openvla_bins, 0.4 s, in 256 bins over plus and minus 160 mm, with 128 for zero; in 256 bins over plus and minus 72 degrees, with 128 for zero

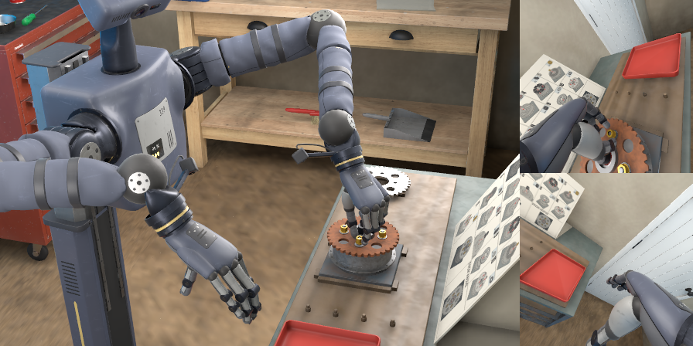R -62 190 1165, 4 88 48, 91 17 -38, 96, tips 15 -12 123, 21 106 124, 4 106 125, -13 107 122, -28 104 102. L 202 125 1541, 4 88 48, -50 -40 77, 10, tips 15 -29 125, 15 -64 126, 6 -44 74, -10 -40 66, -21 -39 59. Base. Camera 1826, -4 -88 -48

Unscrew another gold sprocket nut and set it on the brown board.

128 128 128 128 128 128 255 128 128 128 128 128 128 128 128 128 128 128 128 128 128 128 128 130 129 128 128 128 5 128 123 128 128 133 128 128 128 128 128 128 128 128 128 128 128 128 128
